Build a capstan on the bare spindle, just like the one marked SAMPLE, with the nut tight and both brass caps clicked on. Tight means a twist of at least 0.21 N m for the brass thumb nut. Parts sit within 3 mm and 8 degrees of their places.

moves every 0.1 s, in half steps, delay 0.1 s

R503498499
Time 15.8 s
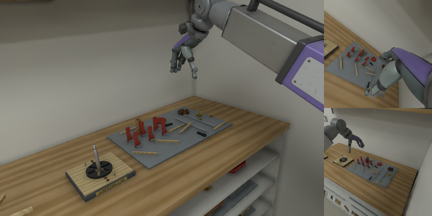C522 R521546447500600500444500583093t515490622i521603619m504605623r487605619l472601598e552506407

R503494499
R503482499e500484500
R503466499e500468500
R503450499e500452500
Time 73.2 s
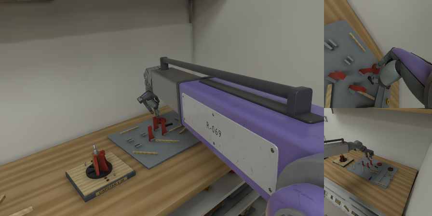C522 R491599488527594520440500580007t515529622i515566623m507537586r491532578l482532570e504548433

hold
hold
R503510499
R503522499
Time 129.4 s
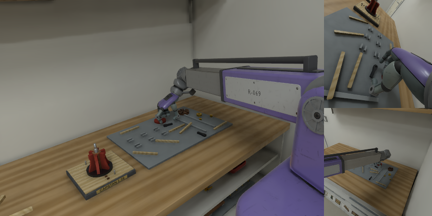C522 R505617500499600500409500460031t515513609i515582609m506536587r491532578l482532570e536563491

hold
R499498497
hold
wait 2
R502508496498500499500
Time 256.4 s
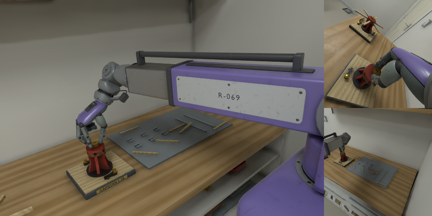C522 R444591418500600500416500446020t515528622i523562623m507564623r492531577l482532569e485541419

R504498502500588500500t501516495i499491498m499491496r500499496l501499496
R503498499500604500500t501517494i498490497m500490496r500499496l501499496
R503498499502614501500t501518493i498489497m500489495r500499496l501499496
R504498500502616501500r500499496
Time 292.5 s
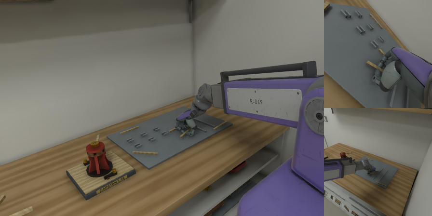C522 R524623475503600499425503566000t517537604i520556603m507533570r493529565l483531557e552565437

Ri500502501r500500499
Rt500494501i499506502m500500501r500500501l500500501
Rt499492501i498510503m500501508r500500503l500500502
Rt500492501i498511503m500502509r499502509l499500508
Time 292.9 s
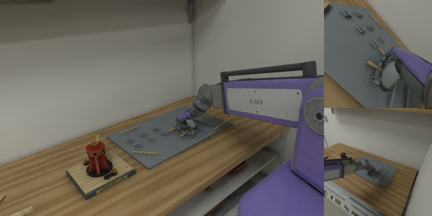C522 R524623475503600498425503566000t517535603i520557602m507533570r492529565l483531557e552566437

Rt500494501i497510503m500502509l500499508
Rt501499500i498508503m500501504r499501506l500501508
R502504501t500501500i498505503m499502508r500501505l500502507
Ri499501502
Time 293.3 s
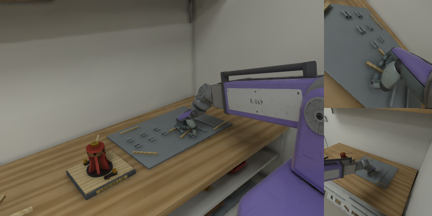C522 R524623475503600499425503566007t517527604i518564603m507535580r491530574l483530565e552565437

Rt500504499i500498501m500501502r500500499l500501502
Rt501505498i501496500m500498496r500499496l501499496
Rl501499496
Rt500500501i499502502m500501503r500501502l500501502
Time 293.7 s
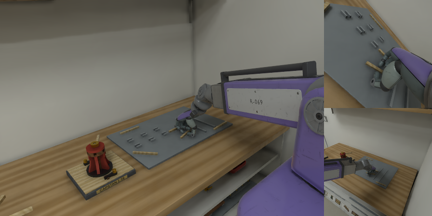C522 R524623475503600499425503566003t518531603i519562603m506535584r492531576l482532568e552566437

R501498498i499505503m500501503r500501503l500500504
R501484498i498506504m500501503l500500504
R500468500m500501502l500501502
R502466501501492503500i499502501
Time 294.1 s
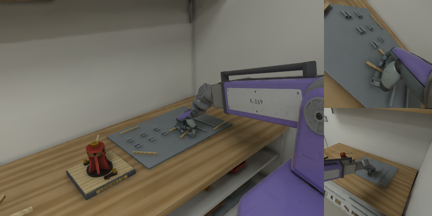C522 R524622475503600499425503566003t518531604i518564605m506535585r492531578l482531569e552565437

R504474502502484505500i500499499
R503488503502486505500
Rl500500501
hold
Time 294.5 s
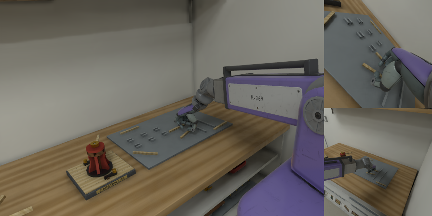C522 R524617476501600500421501561005t518531604i518565605m507536587r492531578l482532570e554561438

R501498498i500499500
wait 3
R501512498499498502500
R502524496499496502500
R503530497502496501500
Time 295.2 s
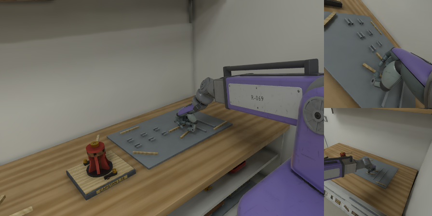C522 R524618475500600500420500560004t518531604i518565605m507536587r492531578l482532570e554562438

R503528497
hold
R501506498
Rt500503500i500497500
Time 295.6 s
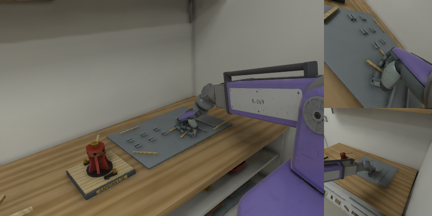C522 R524623475499600500419499559004t518531604i518564604m507536587r492531578l482532570e555566438

Rt500505500i501496500
hold
Ri500496500
Ri500496500
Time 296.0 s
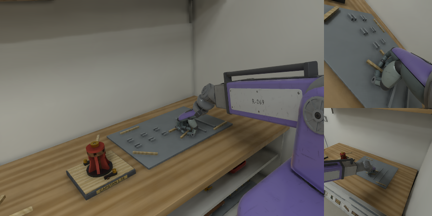C522 R524623475499600500419499559000t517535604i519560604m507536587r492531578l482532570e555566438

Rt500502500i500496500
Rt500503500i500496499
Rt500499500i500499500
Rt501501499i501498499m500499498r500499497l501500498
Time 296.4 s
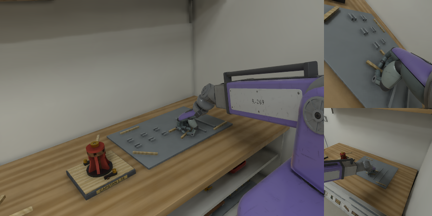C522 R524623475500600500419500559000t517537604i519557603m507536587r492531578l482532570e555566438

Rt501503498i501496498m500498496r500499496l501499496
Rm500498496r500499496l502499496
Rt500504499i500496498m500498496r500499496l502499496
Rm500498496r500499496l501499496
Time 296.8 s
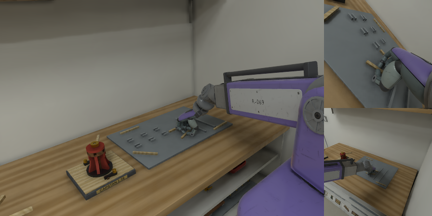C522 R524623475500600500419500559000t518538603i520556603m507534583r492530575l483531566e555566438

Rm500498496r500499496l501499496
Rm500499496r500499496l501499496
R502500501m500499496r500499496l501500497
R502488501m500499496r500499496l500500497
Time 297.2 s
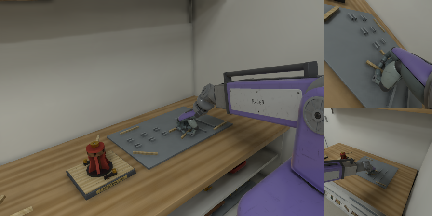C522 R524623475500600500419500559000t518538603i519556603m507532578r492529570l484530561e555566438

R502476501m500499496r500499496
R500468500i501495498m500500496r500499496l500501498
R500468500
R500478500
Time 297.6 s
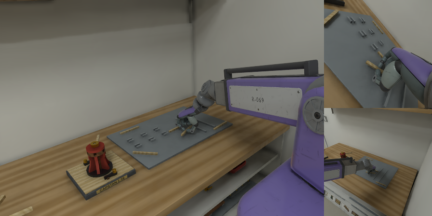C522 R524619475500600500419500559000t517538604i519556603m507532573r492528566l483531558e555563438

Rm500501498r500501498
hold
hold
R485494493500508500500t501504497m500500499r499501498
R465490484498518499500
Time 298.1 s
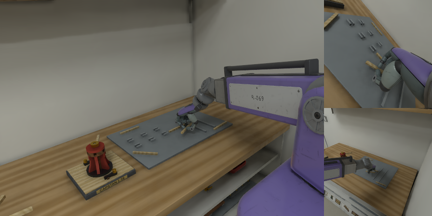C522 R524617475500600500419500559000t517538604i519556603m507533571r492528565l483531557e555561438

R435484468498534499500
R412480453498546499500
R396476439498554499500
R393476431498558499500
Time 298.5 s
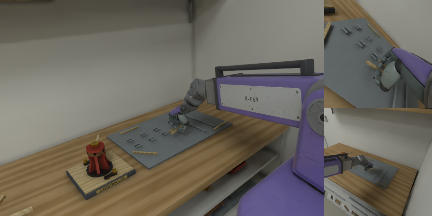C522 R513614470500600499433501574000t518538604i519556603m507532570r492529565l483531557e543559429

R399476423498560499500
R406476417500560500500
R412476409498558499500
R416476404498556499500
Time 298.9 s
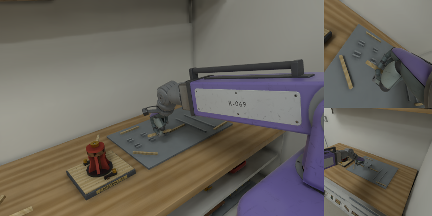C522 R492610455501600497467503594000t518538604i519556603m507532570r492529565l483531557e520555412

R422478401497556501500
R430478399497554501500
R434478395496554500500
R441478394496552500500
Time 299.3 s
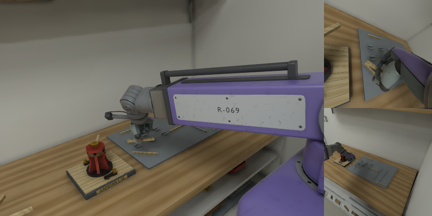C522 R476606435499600497505503600000t518538603i519556603m507532570r492529565l483531557e499551394

R450482402496546500500
R461484416496536500500
R475488440496526500500
R486492463496516500500
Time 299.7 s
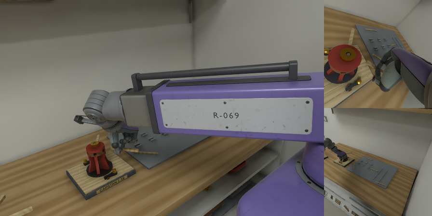C522 R465602415498600497535504593000t518538603i519556603m507532570r492529565l483531557e483548379

R495498482496508500500
hold
hold
hold
